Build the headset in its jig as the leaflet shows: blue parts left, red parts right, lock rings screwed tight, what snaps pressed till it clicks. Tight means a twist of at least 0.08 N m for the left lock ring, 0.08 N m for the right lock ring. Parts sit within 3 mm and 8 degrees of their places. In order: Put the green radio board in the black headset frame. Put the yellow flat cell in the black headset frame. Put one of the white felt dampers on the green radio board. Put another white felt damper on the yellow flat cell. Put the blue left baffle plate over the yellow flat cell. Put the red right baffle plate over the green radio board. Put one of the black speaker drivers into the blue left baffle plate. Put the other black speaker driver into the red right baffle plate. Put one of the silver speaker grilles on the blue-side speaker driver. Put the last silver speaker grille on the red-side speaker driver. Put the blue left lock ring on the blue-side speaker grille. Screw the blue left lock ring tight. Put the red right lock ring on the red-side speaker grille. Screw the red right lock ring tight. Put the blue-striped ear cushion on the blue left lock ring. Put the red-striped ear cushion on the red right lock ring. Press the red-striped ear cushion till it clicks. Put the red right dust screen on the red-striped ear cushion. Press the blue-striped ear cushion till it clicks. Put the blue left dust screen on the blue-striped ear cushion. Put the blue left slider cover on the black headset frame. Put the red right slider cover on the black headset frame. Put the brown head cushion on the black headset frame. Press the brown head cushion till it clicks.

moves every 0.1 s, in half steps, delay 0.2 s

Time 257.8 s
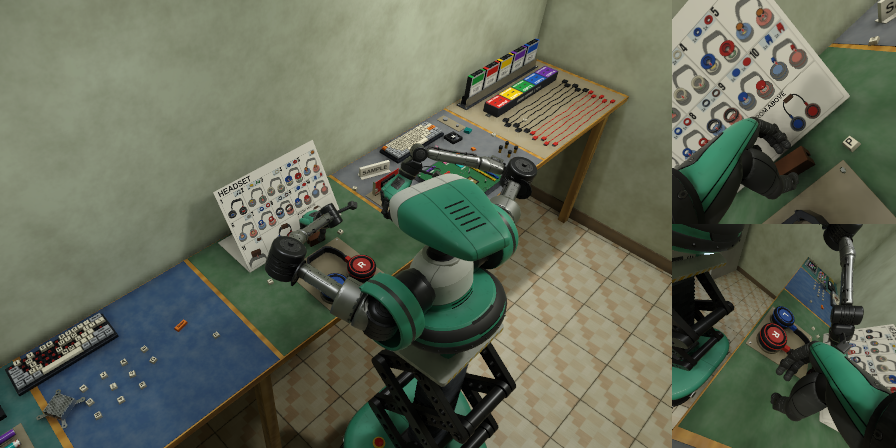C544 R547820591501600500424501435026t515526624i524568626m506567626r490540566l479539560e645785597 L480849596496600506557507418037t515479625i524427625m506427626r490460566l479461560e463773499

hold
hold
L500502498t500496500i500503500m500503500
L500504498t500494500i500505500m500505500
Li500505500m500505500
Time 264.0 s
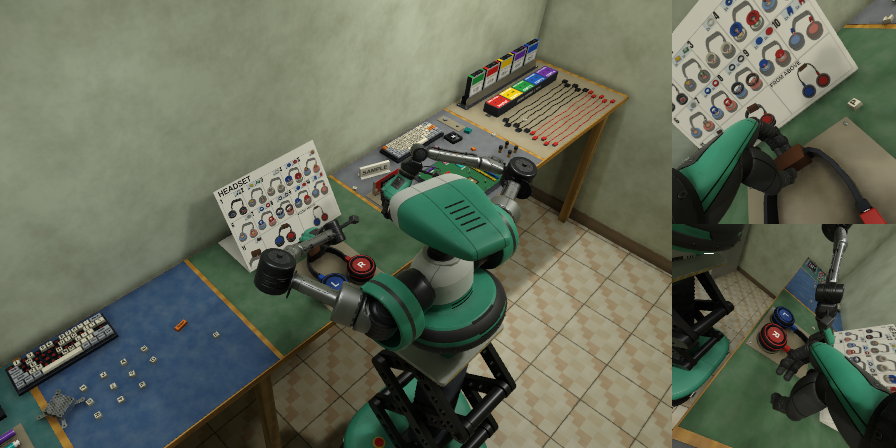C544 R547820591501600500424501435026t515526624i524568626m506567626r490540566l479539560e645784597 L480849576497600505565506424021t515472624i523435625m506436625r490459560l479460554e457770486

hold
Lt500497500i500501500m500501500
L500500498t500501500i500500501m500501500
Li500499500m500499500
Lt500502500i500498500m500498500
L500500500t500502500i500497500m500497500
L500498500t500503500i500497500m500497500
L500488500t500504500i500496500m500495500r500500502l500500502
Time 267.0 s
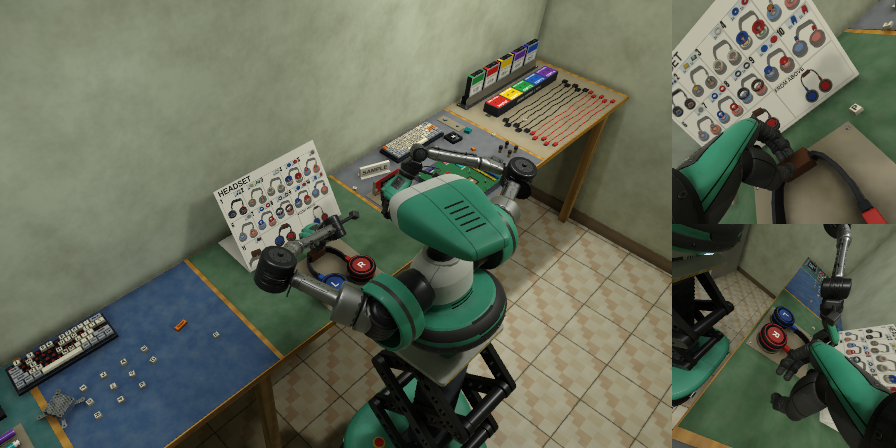C544 R547820591501600500424501435026t515526624i524568626m506567626r490540566l479539560e645785597 L480844576497600504565505424005t515463624i523443625m506442625r490460565l478461559e458768485

Lt500503501
hold
Lt500504501
L500510500
L500516500t500504501
L500522498t500504501
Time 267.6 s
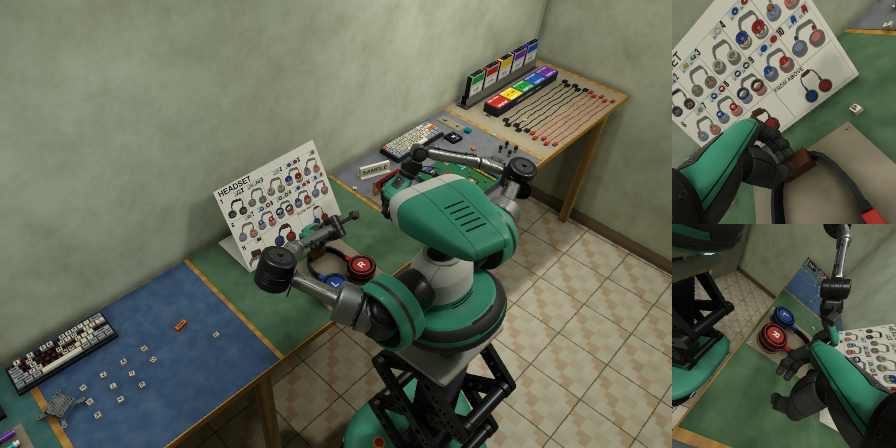C544 R547820591501600500424501435026t515526624i524568626m506567626r490540566l479539560e645785597 L480844577497600505565506424007t515463624i523442626m506441626r490460566l478461560e458768485

L500526498
L498530498t500505501
L498534498
L496536499
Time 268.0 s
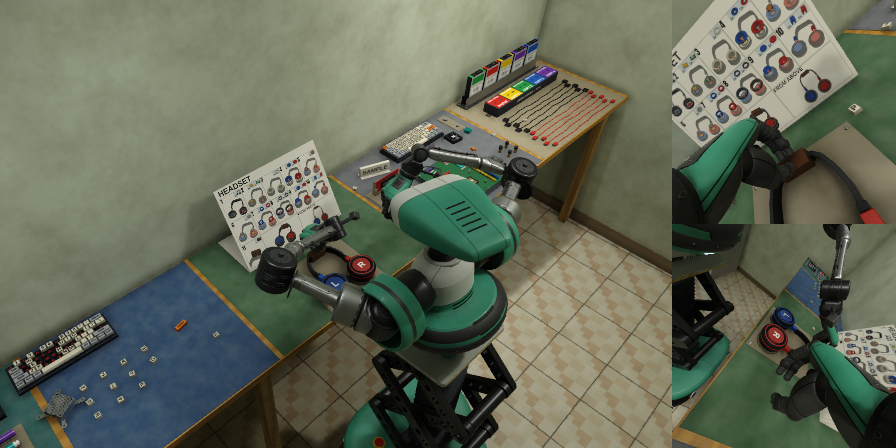C544 R548820590501600500424501435026t515526624i524568626m506567626r490540566l479539560e645785597 L481844577497600505565506424006t514463624i523442626m506442626r490460566l478461560e458768486

L496538499t501506502
Lt502506502
hold
L496540499t502507503
hold
Lt503507503
L496540499t503508503
L496538499t504512503i500497500m500497500
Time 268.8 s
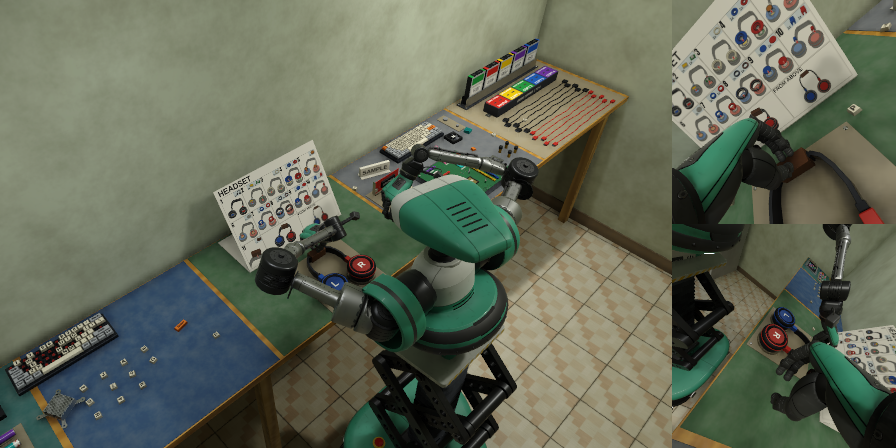C544 R548820590501600500424501435026t515526624i524568626m506567626r490540566l479539560e645785597 L481844577497600505565506424006t514462624i523442626m506442626r490460566l478461560e458769486

L496530499t504519502i500492500m500492500
L495518497t504527501i500487500m500487500
L497496494t504536500i500483500m500484500
L499472486498500500500t503539499i500486500m500486500
Re498498500 L490448467t499512499m500492500e494472458
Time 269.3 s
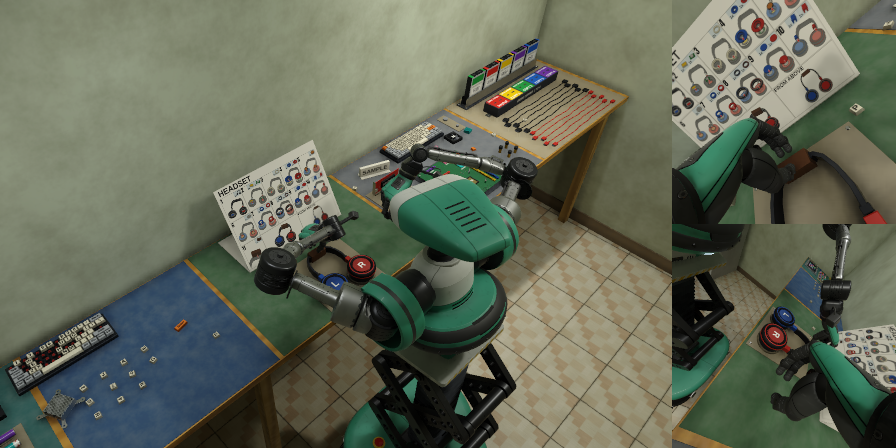C544 R547820591501600500424501435026t515526624i524568626m506567626r490540566l479539560e645785597 L480845576498600503565504424038t518482625i523429626m506429626r490460566l478461560e457769485

L481448441498500500500t498493500e490474435
L472456418t497486501e484484407
L466460405498500498500e487492388
L463464399496500499500
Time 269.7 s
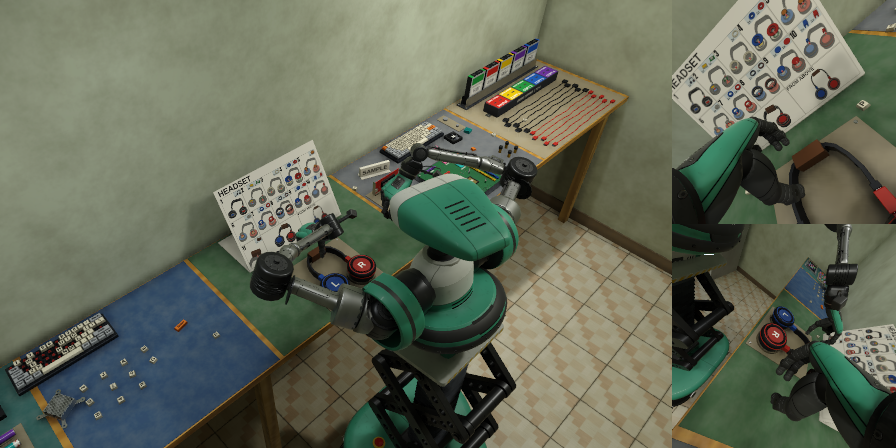C544 R548820591501600500424501435026t515526624i524568626m506567626r490540566l479539560e645785597 L477835566497600503565504424054t516490625i523421626m506421626r490460566l478461560e455764472

L465464399496500499500
L465466399495500497500
L465464399
L465464403496500499500
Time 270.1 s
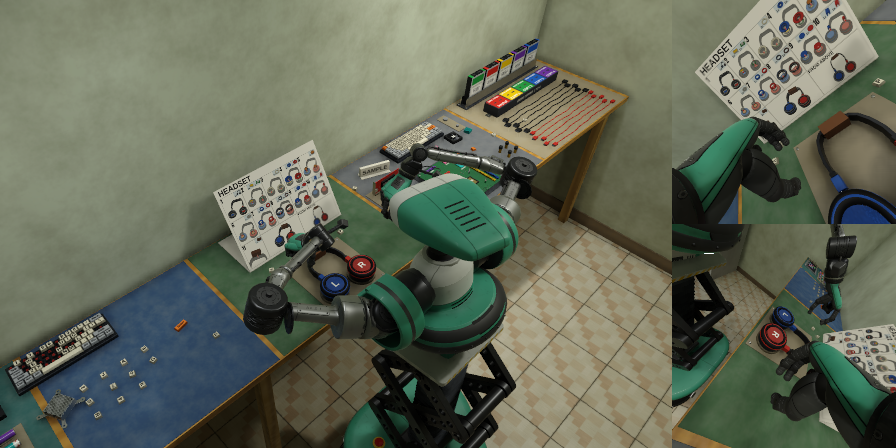C544 R547820591501600500424501435026t515526624i524568626m506567626r490540566l479539560e645784596 L469827545499600501565502424050t515486625i523420626m506421626r490460566l478461560e455767446

L466468409
L474476430496500499500
L483484454
L492492479
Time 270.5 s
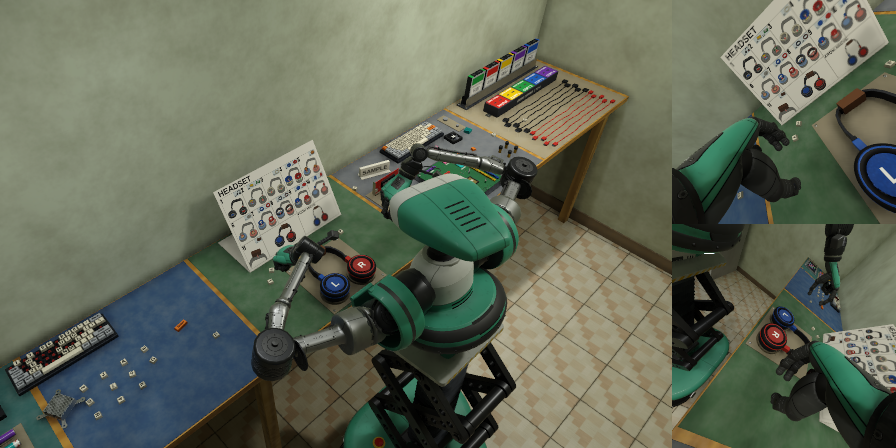C544 R547820590501600500424501435026t515526624i524568626m506567626r490540566l479539560e645784596 L463821527500600500565500424050t515486625i523420626m506421626r490460566l478461560e461778424

hold
hold
hold
L500500498
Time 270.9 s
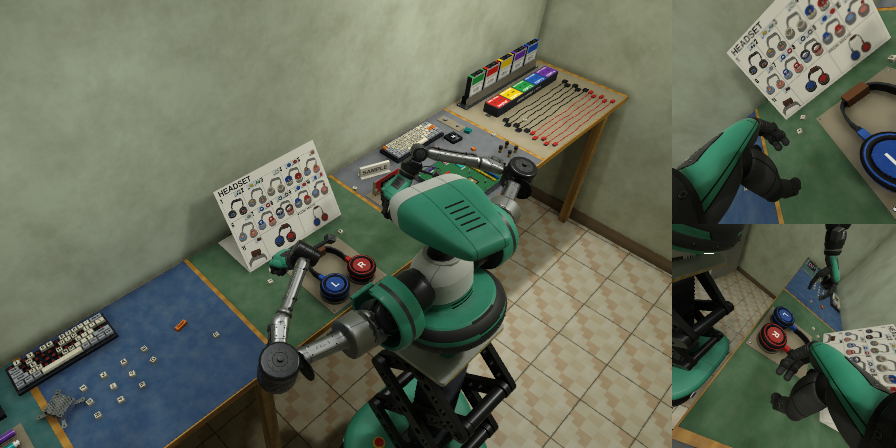C544 R547820591501600500424501435026t515526624i524568626m506567626r490540566l479539560e645784596 L462820524500600499565499424050t515486625i523420626m506421626r490460566l478461560e462779421

hold
hold
hold
hold
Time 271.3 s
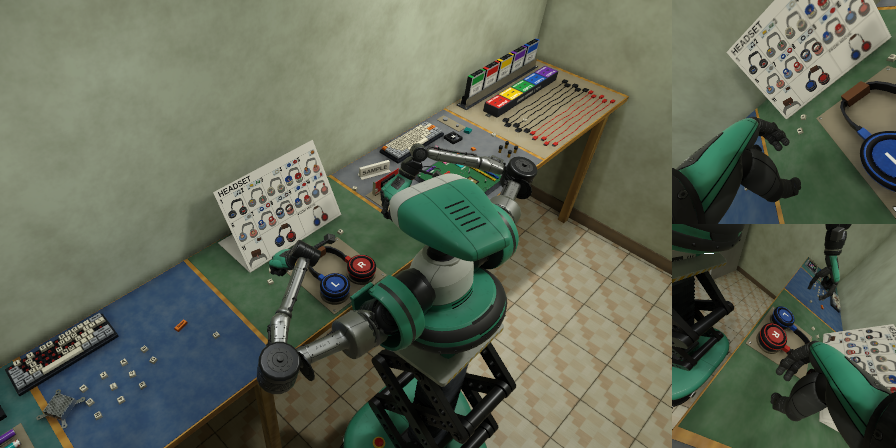C544 R547820591501600500424501435026t515526624i524568626m506567626r490540566l479539560e645784596 L462820524500600499565499424050t515486625i523420626m506421626r490460566l478461560e462779421

hold
hold
hold
hold
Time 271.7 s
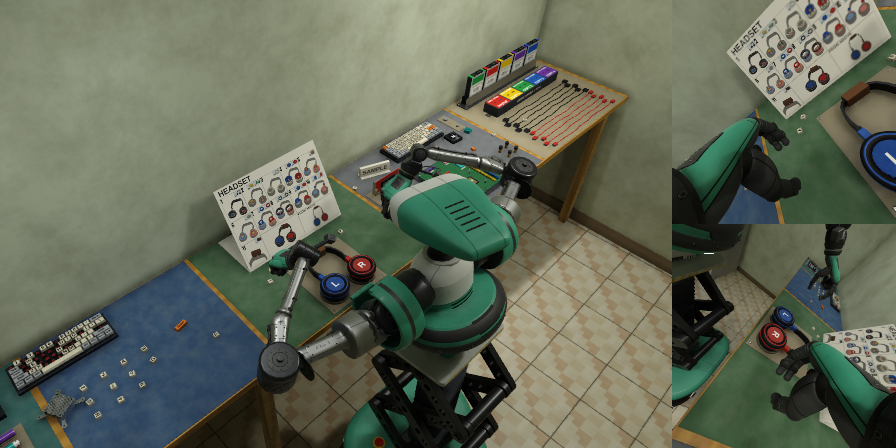C544 R547820591501600500424501435026t515526624i524568626m506567626r490540566l479539560e645784596 L462820524500600499565499424050t515486625i523420626m506421626r490460566l478461560e462779421

hold
hold
hold
hold
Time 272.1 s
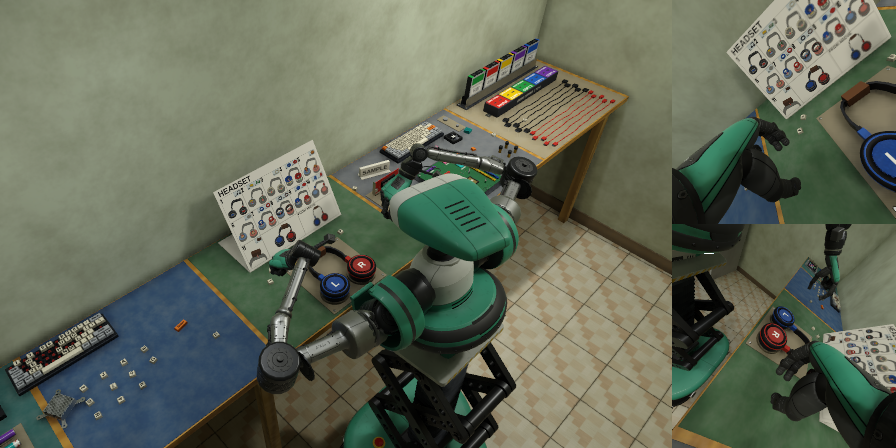C544 R547820591501600500424501435026t515526624i524568626m506567626r490540566l479539560e645784596 L462820524500600499565499424050t515486625i523420626m506421626r490460566l478461560e462779421

done
